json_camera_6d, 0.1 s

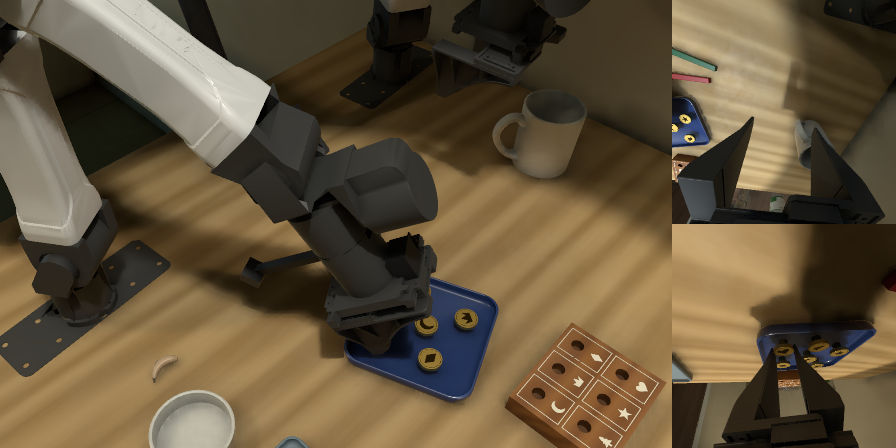R 42 117 660, 51 67 54, 19 -70 69, 24. L 151 -184 771, 1 66 75, 63 -59 51, 75. Camera 582, 0 -69 -72
{"right": {"position": [0.042, 0.117, 0.660], "rotation": [-0.838, 0.249, 0.485, 0.189, -0.702, 0.687], "gripper": 0.024}, "left": {"position": [0.151, -0.184, 0.771], "rotation": [-0.773, -0.469, 0.426, 0.634, -0.585, 0.506], "gripper": 0.075}}

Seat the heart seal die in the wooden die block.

{"right": {"position": [0.046, 0.113, 0.654], "rotation": [-0.838, 0.249, 0.486, 0.190, -0.702, 0.687], "gripper": 0.021}, "left": {"position": [0.151, -0.184, 0.771], "rotation": [-0.773, -0.469, 0.427, 0.634, -0.585, 0.506], "gripper": 0.075}}
